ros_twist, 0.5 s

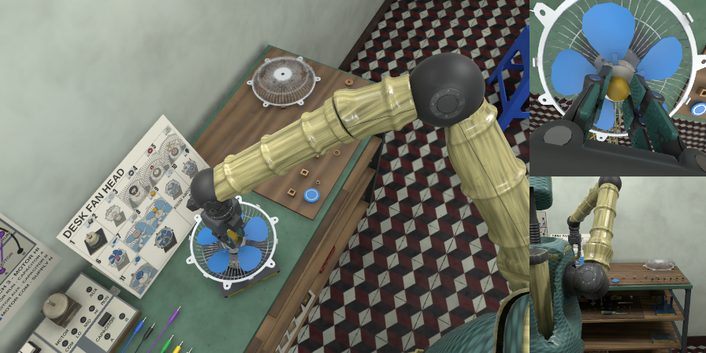R 706 86 177, 0 0 -100, 14 -99 0, 26. Base. Camera 246 274 1201, 43 -30 -85, -71 -70 -11

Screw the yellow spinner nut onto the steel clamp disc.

twist: {linear: {x: -0.002, y: 0.001, z: 0.000}, angular: {x: 0.00, y: 0.00, z: -2.14}}
gripper: {position: 0.000}
cmd_vel: {linear: {x: 0.000, y: 0.000}, angular: {z: 0.000}}
